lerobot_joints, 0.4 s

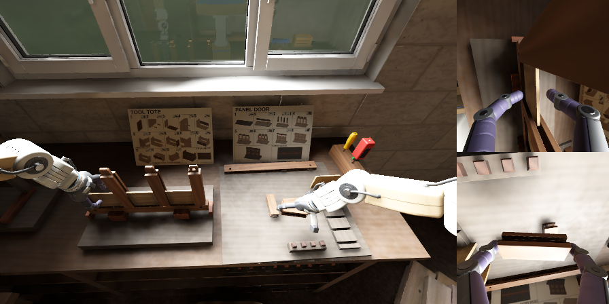R joints 60 34 -101 74 -35 -20 36, 452 -258 117, 31 12 -94, 6 99 15, 105, tips 0 -59 147, 0 62 148. L joints 82 50 -122 74 -39 -6 -61, 470 463 198, 29 6 -96, 96 3 29, 36, tips 0 30 146, 0 -23 146. Torso joints 760. Base. Head 0 46. Camera 97 0 811, 69 0 -72, 0 -100 0
{"right_j1.pos": 59.8, "right_j2.pos": 33.9, "right_j3.pos": -101.3, "right_j4.pos": 73.8, "right_j5.pos": -35.4, "right_j6.pos": -20.4, "right_j7.pos": 35.8, "right_grip.pos": 83, "right_thumb_x.pos": 0.0, "right_thumb_y.pos": -59.3, "right_thumb_z.pos": 146.8, "right_index_x.pos": 0.0, "right_index_y.pos": 62.4, "right_index_z.pos": 148.1, "left_j1.pos": 82.4, "left_j2.pos": 49.8, "left_j3.pos": -121.9, "left_j4.pos": 73.7, "left_j5.pos": -38.8, "left_j6.pos": -5.8, "left_j7.pos": -60.5, "left_grip.pos": 29, "left_thumb_x.pos": 0.0, "left_thumb_y.pos": 29.5, "left_thumb_z.pos": 146.3, "left_index_x.pos": 0.0, "left_index_y.pos": -23.3, "left_index_z.pos": 146.3, "t1.pos": 760.2, "forward.pos": 0.0, "left.pos": 0.0, "turn_left.pos": 0.0, "pan.pos": -0.1, "tilt.pos": 45.8}

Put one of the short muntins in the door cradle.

{"right_j1.pos": 62.5, "right_j2.pos": 27.9, "right_j3.pos": -87.5, "right_j4.pos": 68.9, "right_j5.pos": -55.0, "right_j6.pos": -1.5, "right_j7.pos": 56.2, "right_grip.pos": 72, "right_thumb_x.pos": 0.0, "right_thumb_y.pos": -40.4, "right_thumb_z.pos": 147.7, "right_index_x.pos": 0.0, "right_index_y.pos": 32.7, "right_index_z.pos": 149.0, "left_j1.pos": 90.3, "left_j2.pos": 59.8, "left_j3.pos": -120.9, "left_j4.pos": 91.4, "left_j5.pos": -46.5, "left_j6.pos": -12.3, "left_j7.pos": -57.5, "left_grip.pos": 42, "left_thumb_x.pos": 0.0, "left_thumb_y.pos": 35.8, "left_thumb_z.pos": 146.3, "left_index_x.pos": 0.0, "left_index_y.pos": -34.0, "left_index_z.pos": 146.2, "t1.pos": 760.2, "forward.pos": 0.2, "left.pos": -0.1, "turn_left.pos": 0.0, "pan.pos": -0.1, "tilt.pos": 45.8}
